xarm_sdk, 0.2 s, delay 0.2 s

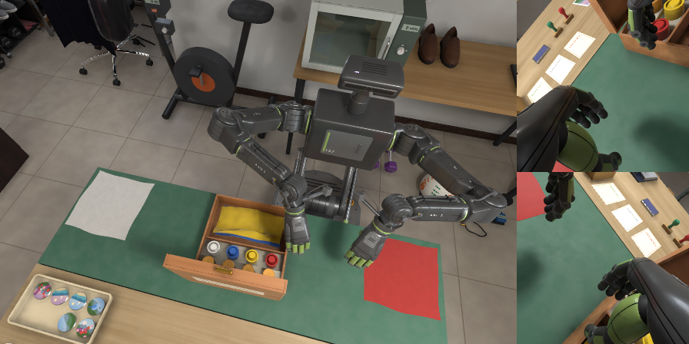R 467 -99 887, -14 -1 -99, 90 41 -13, 50, tips 15 14 124, 21 79 125, 4 79 126, -12 80 122, -28 82 110. L 461 81 887, -14 -1 -99, -91 40 13, 50, tips 15 -14 124, 21 -79 125, 4 -80 125, -12 -80 122, -28 -81 109. Base. Camera 862 -153 1864, -53 -12 -84, -24 97 1
right.set_servo_cartesian([467.3, -99.0, 886.7, -172.4, -2.9, 114.2])
right.set_gripper_position(441)
right.move_thumb(15.0, 14.4, 124.1)
right.move_index(21.1, 79.2, 125.1)
right.move_middle(4.0, 79.1, 125.6)
right.move_ring(-12.4, 79.9, 121.6)
right.move_little(-27.9, 82.1, 109.5)
left.set_servo_cartesian([461.1, 81.3, 887.5, 172.7, -3.6, -113.0])
left.set_gripper_position(444)
left.move_thumb(15.1, -14.3, 124.5)
left.move_index(21.1, -79.2, 124.9)
left.move_middle(4.2, -79.6, 125.2)
left.move_ring(-12.4, -79.8, 121.8)
left.move_little(-27.6, -81.5, 108.9)
base.move(0.0, 0.0, 0.0)

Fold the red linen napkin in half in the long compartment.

right.set_servo_cartesian([468.3, -6.1, 874.0, -174.6, -2.1, 113.8])
right.move_thumb(15.1, 14.4, 124.1)
right.move_index(21.1, 79.3, 125.1)
right.move_middle(4.0, 79.0, 125.6)
right.move_ring(-12.4, 80.0, 121.6)
right.move_little(-27.7, 82.1, 109.5)
left.set_servo_cartesian([464.3, 174.6, 873.9, 174.5, -2.6, -114.0])
left.set_gripper_position(441)
left.move_thumb(15.3, -14.6, 124.5)
left.move_index(21.0, -79.3, 124.9)
left.move_middle(4.3, -79.0, 125.1)
left.move_ring(-12.4, -80.0, 121.8)
left.move_little(-27.3, -81.2, 109.6)
base.move(0.0, 0.1, 0.0)
